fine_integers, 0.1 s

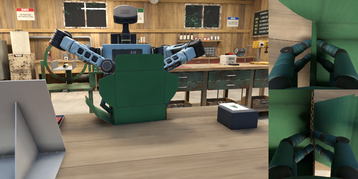R 483 -131 36, 23 2 -97, 9 -100 0, 0, tips 18 -11 131, 19 4 122, -19 9 124, -19 -7 125. L 501 116 40, 68 8 -73, 11 -99 0, 3, tips 19 11 129, 19 -8 131, -19 -9 130, -19 10 129. Base. Camera 1435 -177 334, -97 16 -20, 17 99 -1
48336,-13132,3641,-31114,-1384,-3575,0,1773,-1081,13073,1857,385,12189,-1857,860,12439,-1857,-654,12539,50113,11624,3954,-28777,-1489,-11391,308,1893,1081,12914,1857,-848,13069,-1857,-896,13037,-1857,1048,12904,0,0,0

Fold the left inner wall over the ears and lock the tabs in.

48457,-13203,3202,-31141,-1392,-3540,0,1777,-563,12893,1857,20,12052,-1857,526,12328,-1857,-323,12424,50357,11588,3707,-28727,-1381,-11683,0,1893,-328,12204,1857,1858,11366,-1857,1712,11430,-1857,-858,11898,2,-5,-3
